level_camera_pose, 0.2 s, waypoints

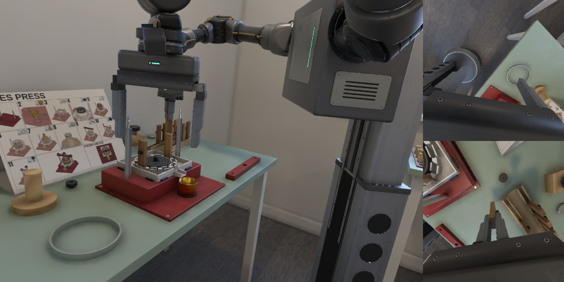R -151 231 1137, -1 100 0, -69 0 73, 11. L -74 117 430, 0 100 0, -99 0 15, 110. Base. Camera 1174, 2 27 96, 100 -9 0
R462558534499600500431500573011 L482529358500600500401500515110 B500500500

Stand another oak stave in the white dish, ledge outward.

R461555518500600500449500586000 L481529357500600500401500515110
